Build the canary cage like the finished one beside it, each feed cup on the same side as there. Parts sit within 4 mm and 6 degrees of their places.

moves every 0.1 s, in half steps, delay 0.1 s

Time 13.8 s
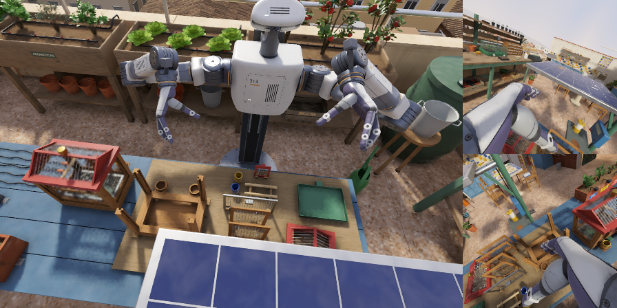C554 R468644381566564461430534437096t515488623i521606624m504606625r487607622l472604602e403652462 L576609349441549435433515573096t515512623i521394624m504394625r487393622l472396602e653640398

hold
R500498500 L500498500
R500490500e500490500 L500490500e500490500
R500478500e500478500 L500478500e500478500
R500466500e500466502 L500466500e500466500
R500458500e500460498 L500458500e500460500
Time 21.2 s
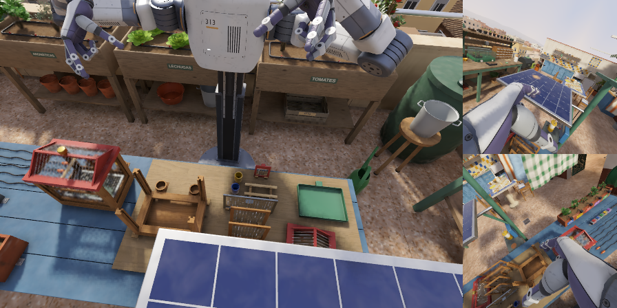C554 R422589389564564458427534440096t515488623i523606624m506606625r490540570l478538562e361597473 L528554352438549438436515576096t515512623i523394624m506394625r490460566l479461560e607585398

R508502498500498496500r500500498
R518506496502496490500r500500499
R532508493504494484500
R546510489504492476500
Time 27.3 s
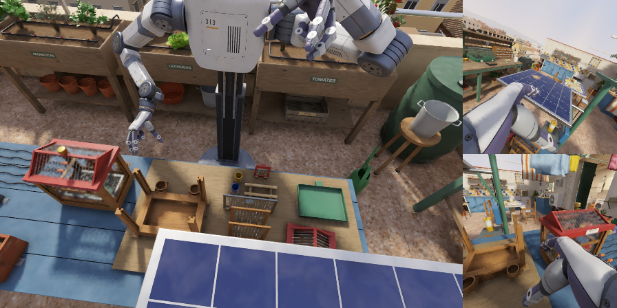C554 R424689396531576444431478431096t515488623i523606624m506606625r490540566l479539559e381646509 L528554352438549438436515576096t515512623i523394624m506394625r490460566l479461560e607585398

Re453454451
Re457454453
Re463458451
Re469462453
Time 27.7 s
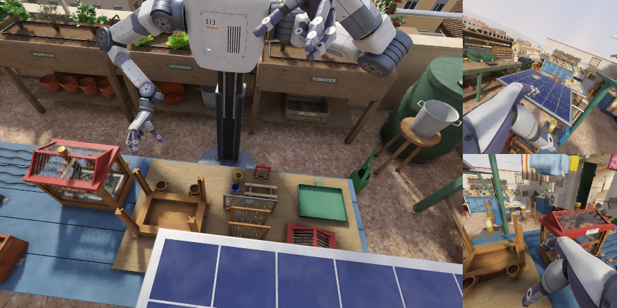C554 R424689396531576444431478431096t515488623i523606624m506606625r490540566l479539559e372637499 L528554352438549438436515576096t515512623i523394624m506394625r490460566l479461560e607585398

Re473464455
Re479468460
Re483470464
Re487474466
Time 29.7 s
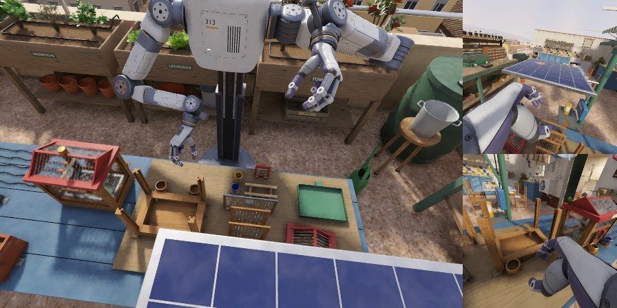C554 R469699384522586454419490442045t515518624i523577625m506578625r490540566l478539559e403667453 L549596358443567453453521586041t515481624i523424626m506425625r490459565l479461559e636601433

R609522470512512498500e625540445 L552596515506512484500t500503500i500498500m500498500r500500501l500500501
R609520470512512498500e625526451 L550596513506512486500
R607520470512512498500e627516457 L548598515506512486500
R609520468512512500500e629508461 L548598515506510484500
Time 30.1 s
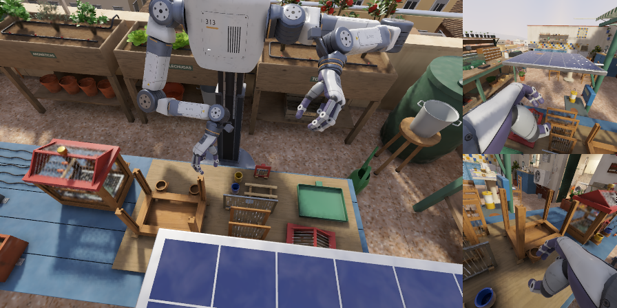C554 R491703378519589460414495449051t515514624i523581625m506580625r490540567l479539560e428673443 L559616361447575460463521590045t515483624i523423626m506423625r490460566l478461560e641595453

R601522470512512500500e619498464 L550598515506510484500
R591518474512510498500e599484460 L550598513506510484500
R568512481508508498500e569476459 L548598513506512486500
R544508487506504500500e543478467 L546596513506512486500
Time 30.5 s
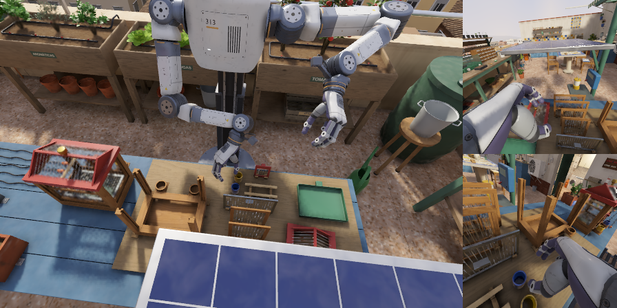C554 R509707373517592465411499455052t515514624i523581625m506580625r490540567l479539560e449671435 L569636365452582467472521594046t515484624i523423626m506423625r490460566l478461560e642590463

R522506492e522486480 L548598513506510484500
R508502496e508494492 L548596513504510484500
R502500500500500498500e500498498 L548596515506510484500
L548596515506510484500
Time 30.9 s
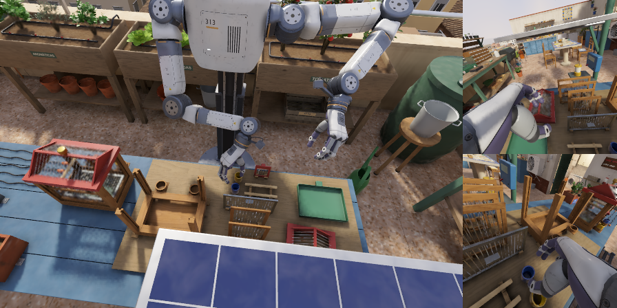C554 R512708372516593467410500456052t515514624i523581625m506580625r490540567l479539560e452669433 L579657368459588474482520596046t515484624i523423626m506423625r490460566l478461560e642589464

L548598513506510484500
L548598513506512486500
L548600515506512484500
L548598515506510484500
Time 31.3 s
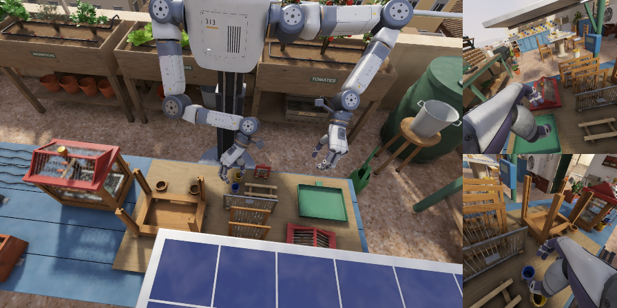C554 R512708372517593467410500456052t515514624i523581625m506580625r490540567l479539560e452669433 L589677371467592481491517598046t515484624i523423626m506423625r490460566l478461560e642592461

L546598513504510484500
L548596513504510484500
L548598515506510484500
L548598515506510484500
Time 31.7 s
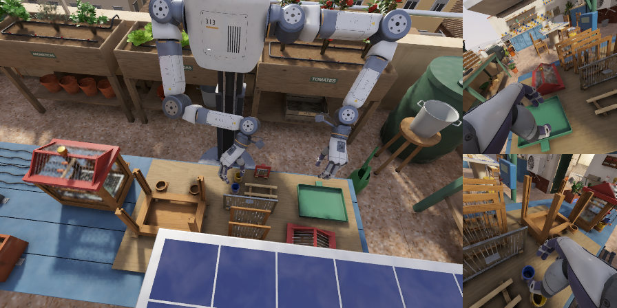C554 R512708372517593467410500456052t515514624i523581625m506580625r490540567l479539560e452669433 L599697374476596487500513599046t515484624i523423626m506423625r490460566l478461560e642598456

L544592513506510486500
L540582511504510488500
L532564511502508490500
L520542508502504492500
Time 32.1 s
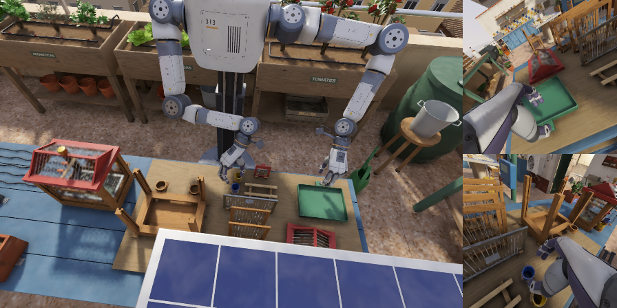C554 R512708372517593467410500456052t515514624i523581625m506580625r490540567l479539560e452669433 L608714377483598492508509599046t515484624i523423626m506423625r490460566l478461560e641604449

L512522504
L504510500500502498500
L502502500
hold
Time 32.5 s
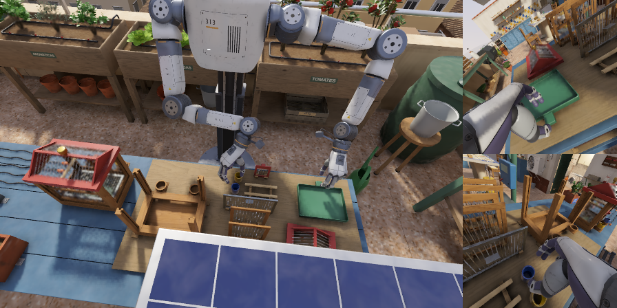C554 R512708372517593467410500456052t515514624i523581625m506580625r490540567l479539560e452669433 L609717377485599493509509599046t515484624i523423626m506423625r490460566l478461560e640605447

hold
hold
R502510498
R502524494e502494492
R504540490e502490484
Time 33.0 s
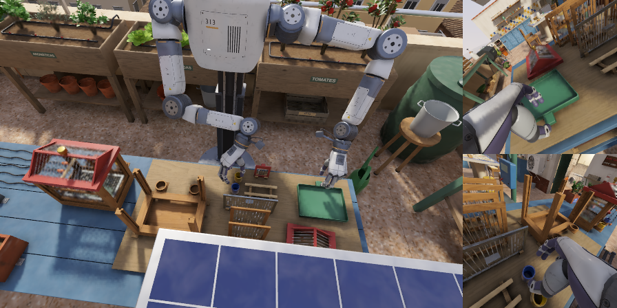C554 R513710372517593467410500456052t515514624i523581625m506580625r490540567l479539560e452668433 L609717377485599493509509599046t515484624i523423626m506423625r490460566l478461560e640605448

R504548486e504486480
R504548488e506486480
R504540490t500505500i500495500m500495500e506486482
R502528492e506490488
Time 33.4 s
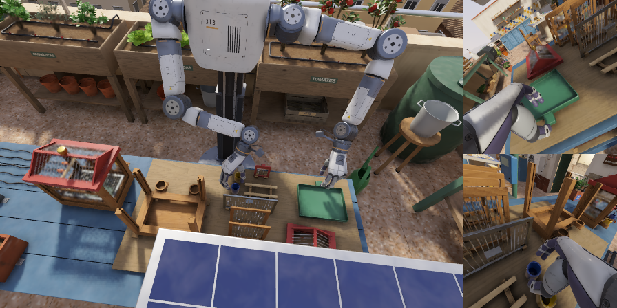C554 R514719369516593466410500456049t515515624i523579625m506579625r490540567l479539560e453666429 L609717377485599493509509599046t515484624i523423626m506423625r490460566l478461560e640605448

R502522496t500505500i500495500m500496500e508496496
R500512498t500504500i500496500m500496500e506500500
Ri500496500m500496500e504502500
Rt500503500i500496500m500496500
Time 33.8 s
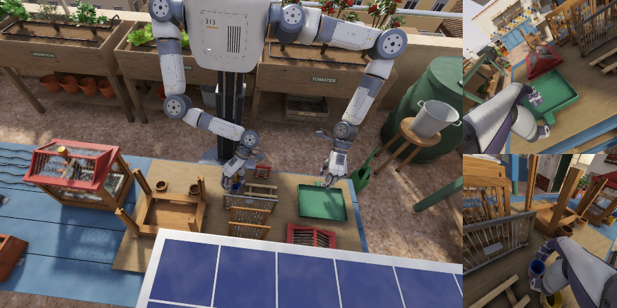C554 R514722369517593467410500456038t515520624i523573625m506573625r490540567l479539560e454665428 L609717377485599493509509599046t515484624i523423626m506423625r490460566l478461560e640605448

Rt500503500i500496500m500496500
Rt500503500i500496500m500496500
Rt500503500i500496500m500496500
Rt500499500i500496500m500496500
Rt500504500i500499500m500499500r500500499l500500499
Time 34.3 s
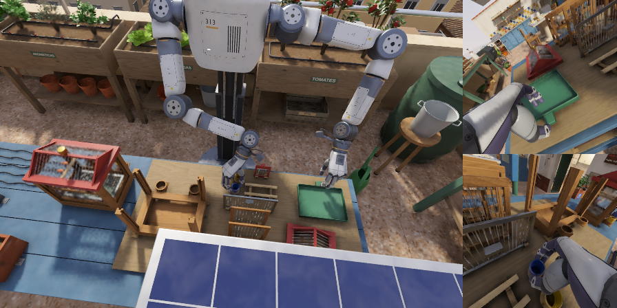C554 R514722369517593467410500456031t515522624i524568625m506568625r490540567l479539560e454665428 L609717377485599493509509599046t515484624i523423626m506423625r490460566l478461560e640605448

Rt500510498i500498499m500498499r500500497l501500498
Rt501515497i499497499m500496498l501500497
Rt501512497i499495499r500500497
R500494500t501512498i499493499m500493498r500500497l501500497
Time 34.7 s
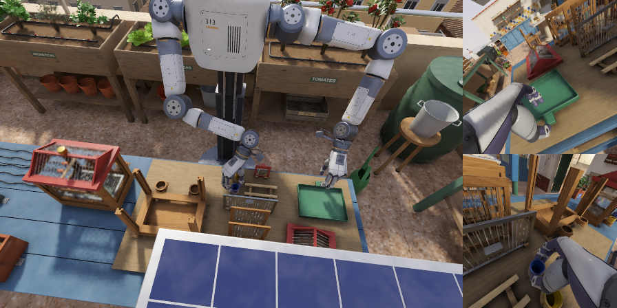C554 R514722369517593467410500456029t515525624i523569625m506568625r490540563l479539557e454665428 L609717377485599493509509599046t515484624i523423626m506423625r490460566l478461560e640605448

R500484500r500500497
R496468500500502500500r500500497l500500498
R488450500500504500500r500500497l500500498e482490484
R466442499500508500500e464486477
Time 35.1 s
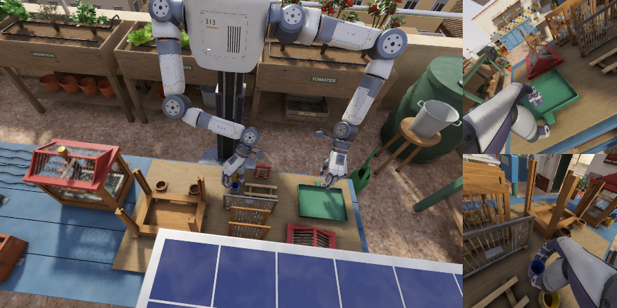C554 R513716369516593466410500457029t515524624i523568626m506567625r491540560l479539554e452664427 L609717377485599493509509599046t515484624i523423626m506423625r490460566l478461560e640605448

R436444499500512500500t501513497r499501497l500501498e444488483
R412456498500518500500e432494495
R400468498500520500500e428498505
R396480498500522502500r500501499l500501499e430500511
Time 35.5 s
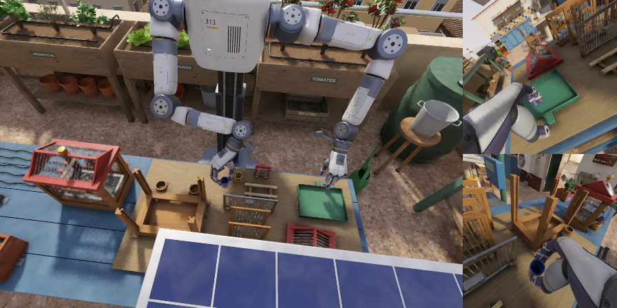C554 R497707368513593465406500467029t515524624i523568626m506568625r490541557l479540552e439663425 L609717377485599493509509599046t515484624i523423626m506423625r490460566l478461560e640605448

R394492498500522502500e430502515
R390498500500524500500e430500519
R390500500500524500500r500501499l500501499e430498523
R390500498500524500500e433496525
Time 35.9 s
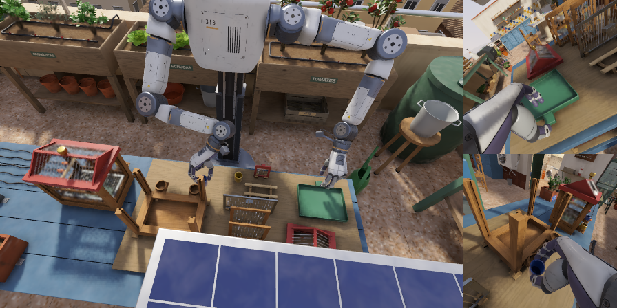C554 R475705368507593463402500482029t515524624i523568626m506568625r490542556l478541551e425663429 L609717377485599493509509599046t515484624i523423626m506423625r490460566l478461560e640605448

R392502498500522500500e437494525
R390500498500524500500e437492525
R392500498500524502500e439488525
R398500500500522502500
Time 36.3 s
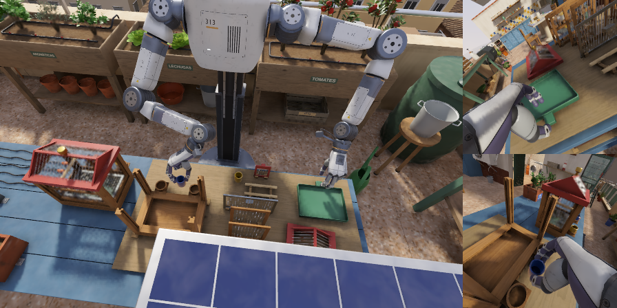C554 R453705367501593463400500499029t515524624i523568626m506568625r490542556l478542551e412661434 L609717377485599493509509599046t515484624i523423626m506423625r490460566l478461560e640605448

R410500498500518500500
R430500499500514500500
R454500499500510500500
R476500500500506502500
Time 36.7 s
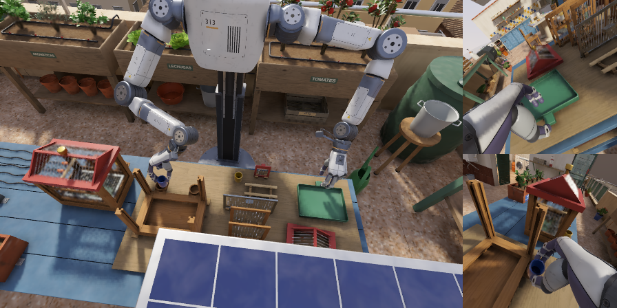C554 R438705367497593463400500509029t515524624i523568626m506568625r490542556l478542551e404660438 L609717377485599493509509599046t515484624i523423626m506423625r490460566l478461560e640605448

R490500500
hold
hold
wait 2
R500504502500500498500
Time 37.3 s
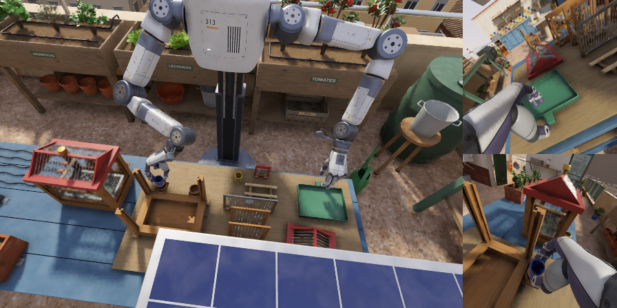C554 R436705367496593463401499510029t515524624i523568626m506568625r490542556l478542551e404659438 L609717377485599493509509599046t515484624i523423626m506423625r490460566l478461560e640605448

R498510502
R498516502500500498500
R498518502500500498500
R500518500e500500500
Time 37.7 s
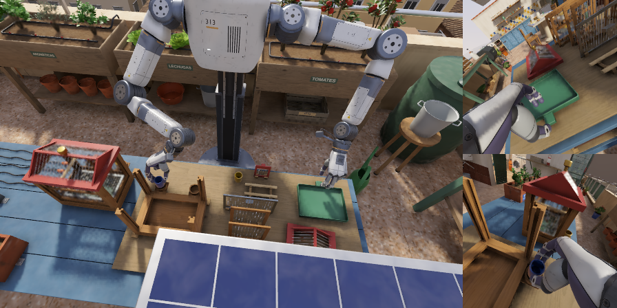C554 R436708367497593463401501510029t515524624i523568626m506568625r490542556l478542551e404660439 L609717377485599493509509599046t515484624i523423626m506423625r490460566l478461560e640605448

R500518500
R500518500
R500516500
R500510500
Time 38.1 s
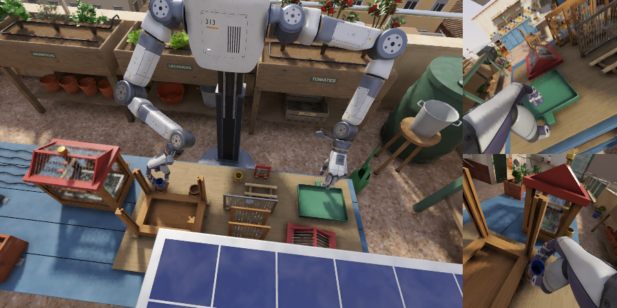C554 R436712367497593463401501510029t515524624i523568626m506568625r490542556l478542551e404661440 L609717377485599493509509599046t515484624i523423626m506423625r490460566l478461560e640605448

Rt502513497m500494498r500501500
hold
hold
hold
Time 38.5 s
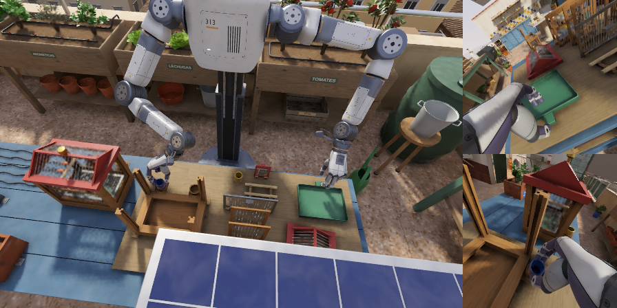C554 R436712367497593463401501510029t516524624i523568626m506568625r490543556l478542551e404661440 L609717377485599493509509599046t515484624i523423626m506423625r490460566l478461560e640605448

Rt501506499i500497499m500497499
Rt499500500i500499500m500499500
Rt500498500i500502500m500502500
Rt500496500i500504500m500504500
Rt500491500i500511500m500512500r500499502l500499501
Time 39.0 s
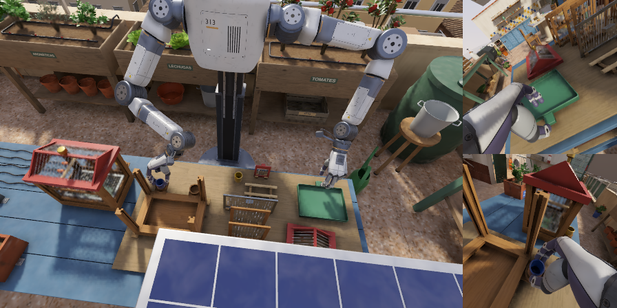C554 R436712367497593463401501510034t515521625i524570626m506570625r490543556l478542551e404661440 L609717377485599493509509599046t515484624i523423626m506423625r490460566l478461560e640605448

Rt500491500i500510500m500511500r500500504l501498505
Rt500494500r500499504l500499504
Rt500498500l501498504
Rr500497504l501499504
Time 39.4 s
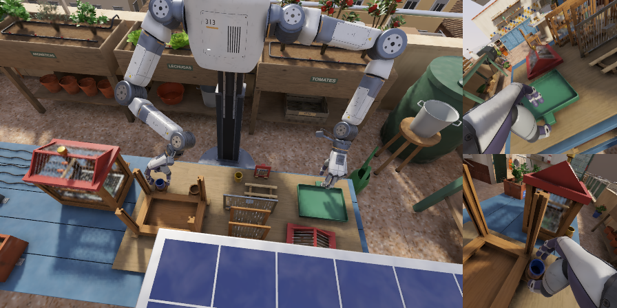C554 R436712367497593463401501510053t515513625i524580626m506581625r490542560l478540555e404661440 L609717377485599493509509599046t515484624i523423626m506423625r490460566l478461560e640605448

Rr500498504l501499504
hold
Rr500500502
Rr500500502
R500498500
R500484502
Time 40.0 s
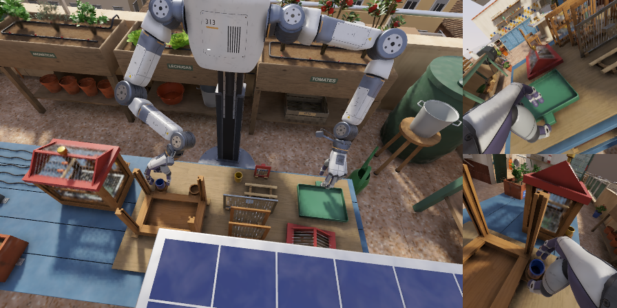C554 R436712367497593463401501510053t515513625i524580626m506581625r490540565l479539559e404661440 L609717377485599493509509599046t515484624i523423626m506423625r490460566l478461560e640605448

R500460506
R506444510500498500500
R512440514500496500500e486486492
R530452517498490500500e492490492
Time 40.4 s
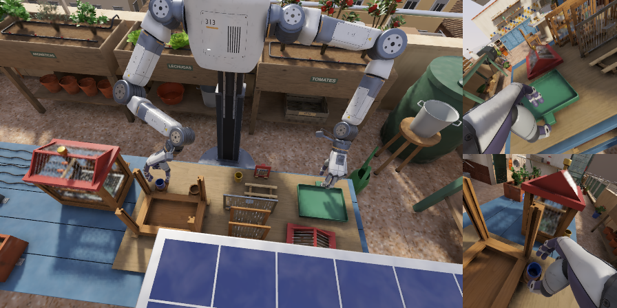C554 R437704369498593463400501509053t515513625i524580626m506581625r490540566l479539559e402659439 L609717377485599493509509599046t515484624i523423626m506423625r490460566l478461560e640605448

R550470517498482498500e502498494
R576490520496472498500e514506496
R594504522494464498500e524512495
R606514524492460498500e530516495
